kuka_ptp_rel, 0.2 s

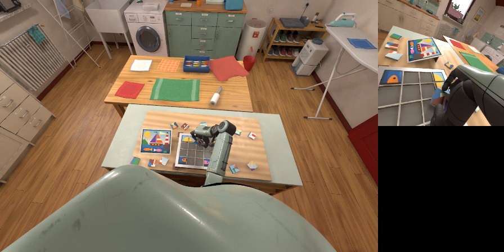R joints -27 12 89 37 -92 -59, 434 329 58, -16 -1 -99, -5 100 0, 24, tips 22 26 129, 22 85 131, 8 54 76, -13 52 67. Torso joints 723. Base. Head 46 55. Camera 80 52 892, 39 41 -82, 72 -69 0

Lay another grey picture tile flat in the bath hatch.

PTP_REL {A1 -1.85, A2 0.67, A3 -1.15, A4 1.37, A5 -7.09, A6 -9.90}
GRIP(9.0)
